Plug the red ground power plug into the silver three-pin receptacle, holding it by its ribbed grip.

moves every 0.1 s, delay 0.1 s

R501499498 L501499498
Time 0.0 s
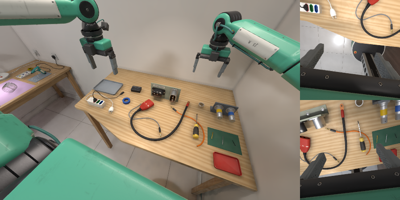C546 R575585372500600499592500460110e614548289 L452572358500600500592499460110e376512302

L500499498
L498499499
R500499498 L495500501501499499500
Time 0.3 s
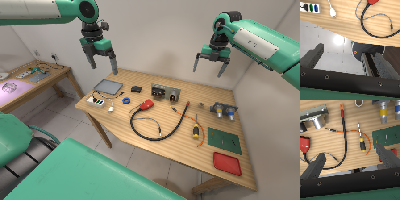C546 R575585372500600499592500460110e614548289 L452572358500600499592499460110e376512302

L492502502502497499500e496503497
L488503503502496499500e495503495
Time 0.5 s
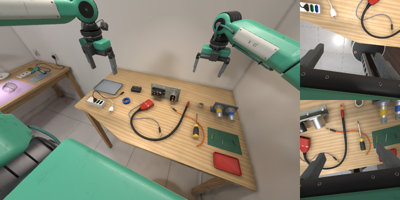C546 R575585372500600499592500460110e614548289 L451572358501600500592499461110e375513302

L485504504502496498500e492506494
L482506505502495497500e489510493
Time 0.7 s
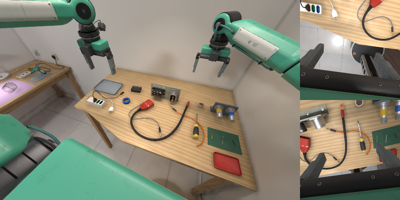C546 R574584372500600499592500460110e614548289 L448573359502600501593499463110e374514301

L480509506502495497500e488512492
L478511506502495497500e488514492
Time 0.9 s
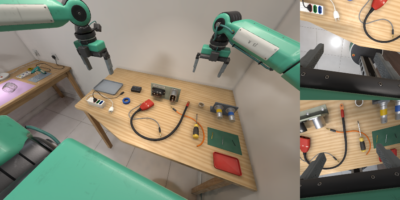C546 R574585372500600499592500460110e614548289 L445575361504600503594497467110e371517299

L477514507503494497500e486517491
L477516506503494496500e486520491
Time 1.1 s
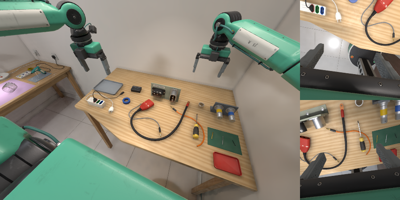C546 R575585372500600499592500460110e614548289 L440577362506600504595495470110e368520296

L478520506502494496500e486522492
L480523506502495496500e487525494
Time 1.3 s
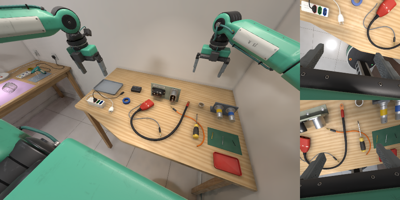C546 R575585372500600499592500460110e614548289 L435581364509599507596493474110e364525294

L484526506502495495500
L488529506502496495500e488531497
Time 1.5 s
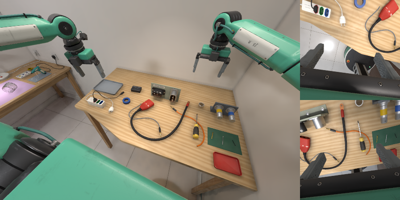C546 R575584372500600499592500460110e614548289 L431586366512599508597490478110e361530292

L492532506502497495500e490534500
L498535505502498495500e493537504
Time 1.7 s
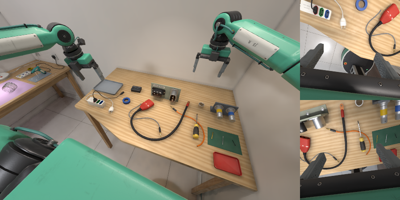C546 R575584372500600499592500460110e614548289 L428592368516598510597486481110e358537291

L505536505502500495500e495539507
L512536506502501496500e499541513
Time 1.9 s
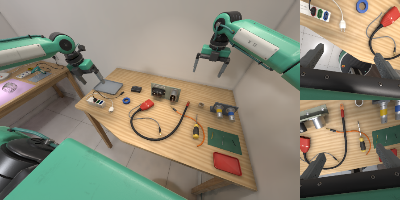C546 R575584372500600499592500460110e614548289 L427600369520597511597482482110e357544291

L518536506502503496500e501542516
L524535506502504496500e505539519
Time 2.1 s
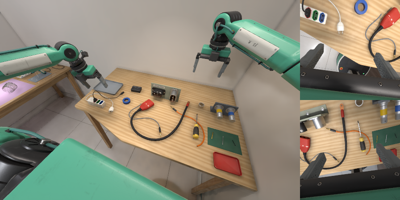C546 R575584372500600499592500460110e614548289 L429608371523596513596479481110e356551293

L530532506502505497500e509537520
L535530504503506497500e511533524
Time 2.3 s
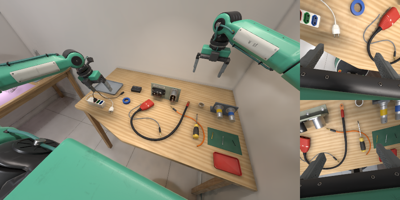C546 R575585372500600499592500460110e614548289 L434616373527595513595476478110e357559296

L539526504504508498500e514528526
L542522504504509499500e517523528
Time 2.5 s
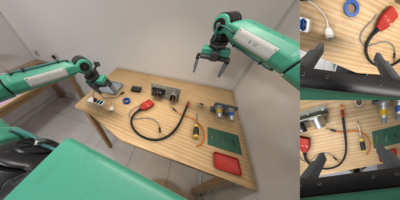C546 R575585372500600499592500460110e614548289 L441623374529595513593475474110e359566300

L544520504505510499500e520517530
L544517502505510500500e521514529
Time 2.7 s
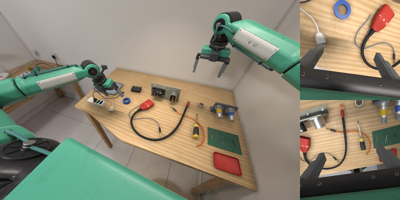C546 R575585372500600499592500460110e614548289 L450628375531594514591475467110e362571306

L542513501505510501500e521510528
L540511500506511501500e523505528
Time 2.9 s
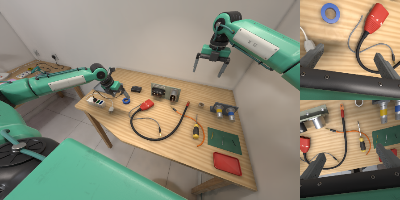C546 R575585372500600499592500460110e614548289 L459632376533593515588476459110e367573312

L537508501507511502500e522501526
L535506500507510502500e523499525
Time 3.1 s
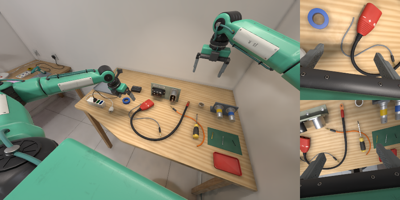C546 R575584372500600499592500460110e614548289 L468634376533593516585478452110e371574318

L532504500506509503500e522495524
L528503500506509503500e522494522
